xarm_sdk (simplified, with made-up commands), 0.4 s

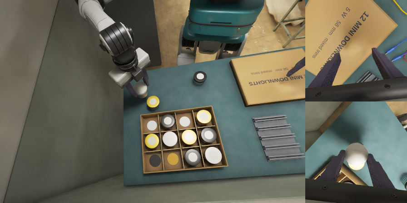R 467 -268 929, 0 0 -100, -85 53 0, 56. L 307 325 904, 1 0 -100, 39 92 0, 80. Base. Camera 691 -84 1425, -33 -22 -92, -24 96 -14
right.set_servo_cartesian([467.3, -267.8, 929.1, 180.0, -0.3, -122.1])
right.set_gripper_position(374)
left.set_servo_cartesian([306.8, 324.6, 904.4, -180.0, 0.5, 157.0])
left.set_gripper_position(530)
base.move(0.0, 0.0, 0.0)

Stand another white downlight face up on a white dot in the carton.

right.set_servo_cartesian([507.2, -246.4, 928.7, 180.2, 0.2, -119.7])
right.set_gripper_position(312)
left.set_servo_cartesian([239.0, 421.9, 904.4, -180.1, -0.2, 157.5])
